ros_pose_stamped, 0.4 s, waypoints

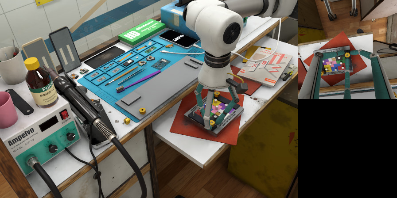R 547 8 752, 0 0 -100, 63 77 0, 24, tips 0 -18 200, 15 9 199, -16 9 199. Base. Camera 235 498 1339, 57 -49 -65, -70 -71 -8
pose: {position: {x: 0.5473, y: 0.0077, z: 0.7515}, orientation: {x: -0.336, y: -0.942, z: -0.001, w: 0.000}}
gripper: {position: 0.0237}
thumb: {thumb_x: 0.0000, thumb_y: -0.0185, thumb_z: 0.1997}
index: {index_x: 0.0155, index_y: 0.0090, index_z: 0.1990}
middle: {middle_x: -0.0160, middle_y: 0.0091, middle_z: 0.1992}
base: {forward: 0.0000, left: 0.0000, turn_left: 0.000}

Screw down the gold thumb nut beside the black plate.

pose: {position: {x: 0.5468, y: 0.0075, z: 0.7513}, orientation: {x: -0.261, y: -0.965, z: -0.001, w: 0.001}}
gripper: {position: 0.0238}
thumb: {thumb_x: 0.0000, thumb_y: -0.0184, thumb_z: 0.1997}
index: {index_x: 0.0156, index_y: 0.0090, index_z: 0.1990}
middle: {middle_x: -0.0162, middle_y: 0.0091, middle_z: 0.1992}
base: {forward: 0.0000, left: -0.0001, turn_left: 0.000}
